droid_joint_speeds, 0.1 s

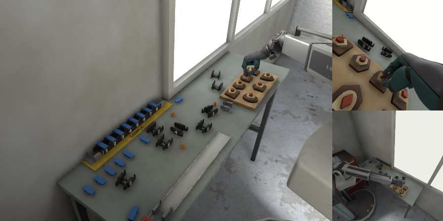R joints 39 75 236 41 -63 -78, 690 -360 54, 3 6 -100, 91 41 5, 5, tips 15 37 122, 24 60 122, 6 55 123, -8 30 67, -17 31 60. Torso joints 689. Base. Camera -45 686 761, 64 -46 -62, -59 -81 0

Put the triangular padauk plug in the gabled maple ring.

[0.00, 0.00, 0.000, 0.00, 0.00, 0.00, 1.00, 0.002, -0.013, 0.001, 0.008, 0.010, 0.002, 0.000, 0.000, 0.000, 0.000, 0.005, 0.025, -0.001, 0.009, 0.024, 0.000, 0.000, 0.000, 0.00]
